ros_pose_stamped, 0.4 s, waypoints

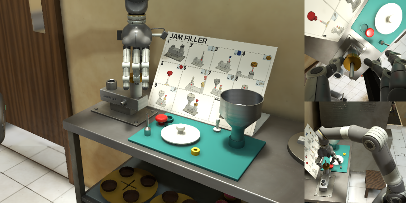R 603 53 165, -2 -2 -100, -37 -93 2, 57, tips 0 -44 176, 30 94 176, 0 36 177, -30 95 176. Base. Camera 261 -991 562, 32 85 -41, 93 -36 -1
pose: {position: {x: 0.6029, y: 0.0530, z: 0.1653}, orientation: {x: 0.982, y: -0.191, z: -0.008, w: 0.011}}
gripper: {position: 0.0570}
thumb: {thumb_x: 0.0000, thumb_y: -0.0444, thumb_z: 0.1764}
index: {index_x: 0.0303, index_y: 0.0941, index_z: 0.1758}
middle: {middle_x: 0.0000, middle_y: 0.0359, middle_z: 0.1774}
ring: {ring_x: -0.0303, ring_y: 0.0949, ring_z: 0.1763}
base: {forward: 0.0000, left: 0.0000, turn_left: 0.000}

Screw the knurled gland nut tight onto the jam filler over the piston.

pose: {position: {x: 0.6008, y: 0.0506, z: 0.1650}, orientation: {x: 0.979, y: 0.203, z: 0.000, w: 0.015}}
gripper: {position: 0.0622}
thumb: {thumb_x: 0.0000, thumb_y: -0.0432, thumb_z: 0.1755}
index: {index_x: 0.0303, index_y: 0.1187, index_z: 0.1615}
middle: {middle_x: 0.0000, middle_y: 0.0414, middle_z: 0.1774}
ring: {ring_x: -0.0303, ring_y: 0.1196, ring_z: 0.1611}
